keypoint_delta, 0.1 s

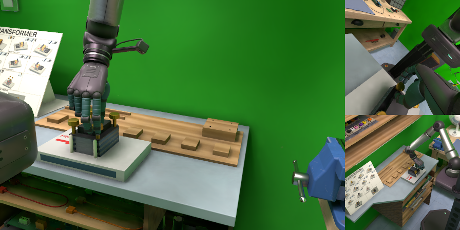R -156 252 595, 0 100 0, -5 0 -100, 34, tips 15 22 124, 24 71 125, 6 71 125, -10 40 66, -21 39 59. Base. Camera 361, 2 34 94, 100 -6 0

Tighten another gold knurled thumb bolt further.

R500500500500501495500501504t500500500i500499500m500499500r500500500l501499499 B500500500
